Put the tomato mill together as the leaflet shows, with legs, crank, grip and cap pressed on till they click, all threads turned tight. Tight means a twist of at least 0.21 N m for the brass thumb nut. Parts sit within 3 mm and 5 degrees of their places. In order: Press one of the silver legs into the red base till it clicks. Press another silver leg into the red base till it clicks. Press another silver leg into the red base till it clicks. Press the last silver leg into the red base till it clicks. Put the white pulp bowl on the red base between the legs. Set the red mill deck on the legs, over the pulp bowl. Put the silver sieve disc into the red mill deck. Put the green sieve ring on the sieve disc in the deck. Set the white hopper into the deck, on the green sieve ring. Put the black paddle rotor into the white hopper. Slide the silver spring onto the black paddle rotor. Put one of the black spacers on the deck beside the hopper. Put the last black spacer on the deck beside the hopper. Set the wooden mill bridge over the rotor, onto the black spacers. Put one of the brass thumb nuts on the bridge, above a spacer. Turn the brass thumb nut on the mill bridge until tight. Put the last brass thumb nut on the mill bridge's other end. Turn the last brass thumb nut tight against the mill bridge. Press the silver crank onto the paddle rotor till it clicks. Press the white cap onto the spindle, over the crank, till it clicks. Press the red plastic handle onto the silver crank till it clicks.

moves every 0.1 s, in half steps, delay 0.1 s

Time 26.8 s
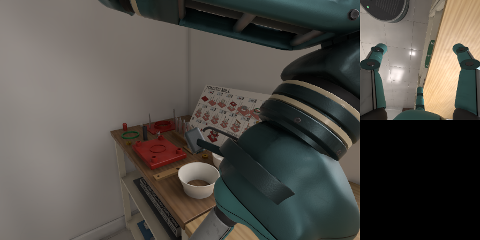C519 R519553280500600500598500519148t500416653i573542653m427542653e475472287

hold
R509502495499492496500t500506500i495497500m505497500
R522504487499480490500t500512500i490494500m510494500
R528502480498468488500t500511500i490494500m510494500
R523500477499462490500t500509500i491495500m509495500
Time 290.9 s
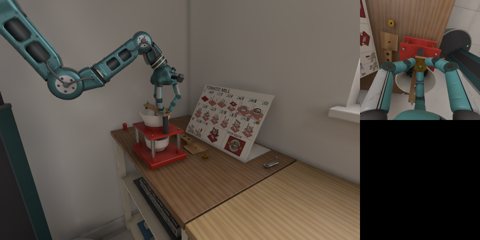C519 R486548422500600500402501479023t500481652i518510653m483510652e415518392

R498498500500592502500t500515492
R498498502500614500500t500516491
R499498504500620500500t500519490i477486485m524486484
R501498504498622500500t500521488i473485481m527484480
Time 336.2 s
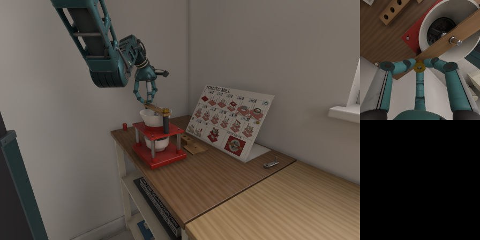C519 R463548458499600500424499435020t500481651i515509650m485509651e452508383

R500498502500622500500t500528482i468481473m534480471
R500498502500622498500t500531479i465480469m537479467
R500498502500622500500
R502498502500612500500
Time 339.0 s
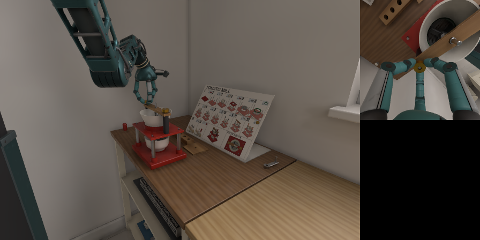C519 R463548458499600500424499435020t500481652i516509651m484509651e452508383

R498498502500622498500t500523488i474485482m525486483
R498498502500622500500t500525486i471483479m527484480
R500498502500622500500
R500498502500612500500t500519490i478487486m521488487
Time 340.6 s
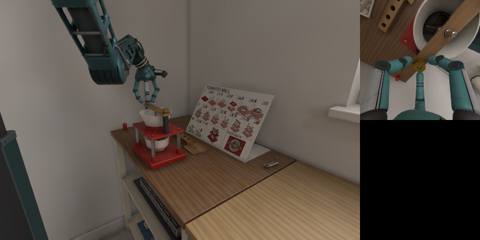C519 R463548458500600500442500419035t500475653i522513652m478513652e453509381

R502500500502428500500t500505500i496498500m504498500
R502500500i497498500m504498500
Ri500500499m504498500
R498500500498510500500t500507497i493496496m506497497
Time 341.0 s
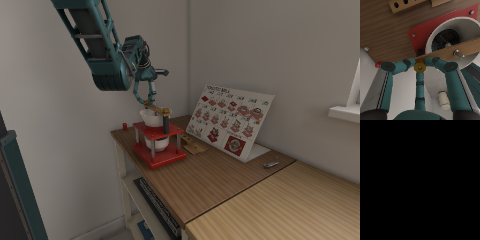C519 R463547458500600501470501405025t500479653i518510653m482511652e455511378

R498500498498550500500t500516492i481489489m517490490
R498500498498592500500t500523488i473484482m525486483
R498500500500616500500t500524487i472484481m526485482
R498498500500622498500t500526485i470482478m529483479
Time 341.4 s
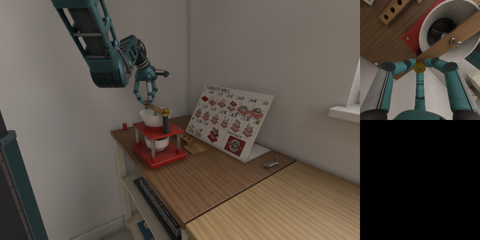C519 R463548458499600500424499435020t500482652i516509651m484510651e452508383

R498498502500622498500t500528483i467481474m532482475
R496498503500622498500m533481474
R499498504500624500500i468481475m532481475
R501496504500616500500t500521489i475485483m525485483
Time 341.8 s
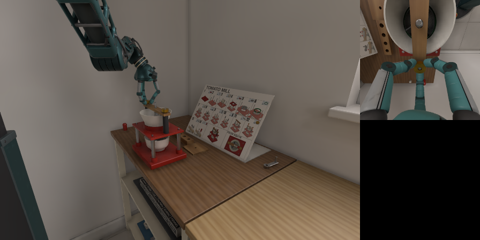C519 R463548458499600500400499506020t500482651i515509651m483510651e449499392

R500496502500574498500t500507497i491495496m509495496
Rt500499500i501500500m499500500
Rt500499500
R502498500500492500500t500499500i501500500m499501500
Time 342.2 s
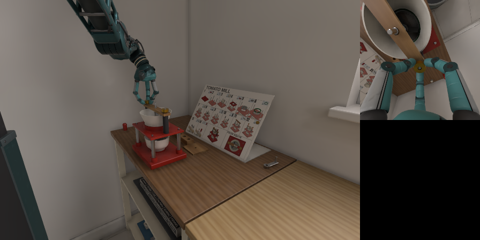C519 R463548458500600501412500548024t500480652i517510652m482510652e450487401

R500500500500452500500t500499499i501501499m498501499
R500500500500408500500t500494500i504503500m495503500
R500500498500386500500t500491500i507504500m494504501
R501500496500380500500t500492500
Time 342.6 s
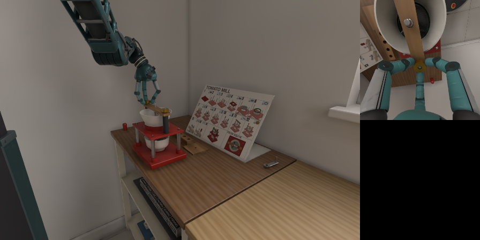C519 R463548459499600500400499494034t500474652i521512652m478513651e449499392

R501500496500378498500t500496500i504502501
R502500498500380498500t500503501i498499501m502499501
R502500498500378500500t500510500i493496500m507496500
R504500499502386500500t500509500i494496500m503498500
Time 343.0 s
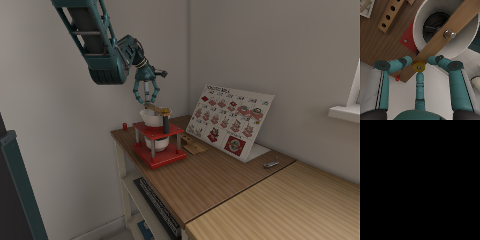C519 R463548458500600499442499419035t500474653i522513653m478513653e453509381

R502500500502428500500t500509496i487493494m513493494
Rt500520489i473485483m527484483
Rt500530481i464479470m538478470
R500498500500510500500t500528483i468482475m535480473
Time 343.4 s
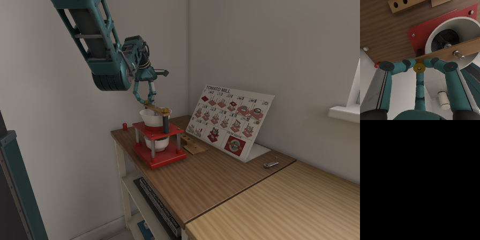C519 R463548458500600500470500405020t500481650i514508650m483510650e455511379

R498498498500550500500t500526484i469482476
R498498498500592500500t500527483i468481474m536479471
R498498500500616500500t500529482i466480472m538478469
R498498502500622500500t500530480i465480469m539477466
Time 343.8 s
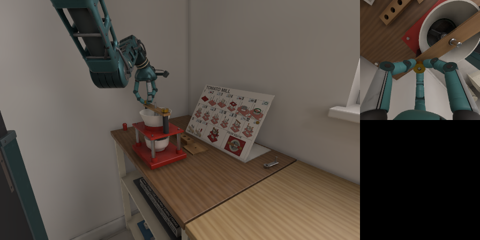C519 R463548458499600500432500427019t500482650i514508649m483510650e453510381

R498496502500624498500
R499496504500622498500
R501496504500624500500
R501496504500616500500
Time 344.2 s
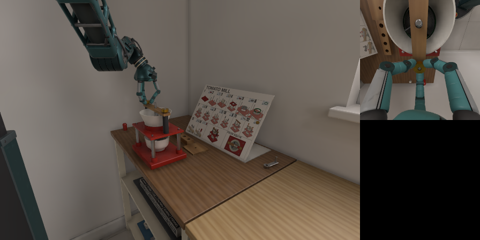C519 R463548458499600501402499518019t500482650i514508649m483510650e449495395

R503496504498574498500
R502496502498528498500
R502496502
hold
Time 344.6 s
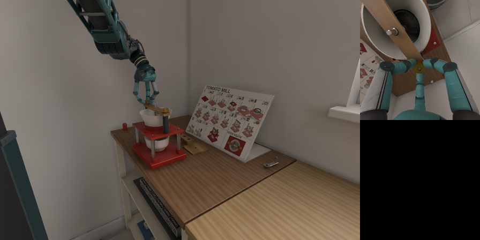C519 R463548458500600500413500548019t500482650i514508649m483510650e450487401

Rt500523487i472484479m532481477
Rt500508496i489494494m512493494
Rt500499500i500500501m500500501
Rt500499500i501500500m499500500
R502498502500490500500t500499500i501500500m499501500
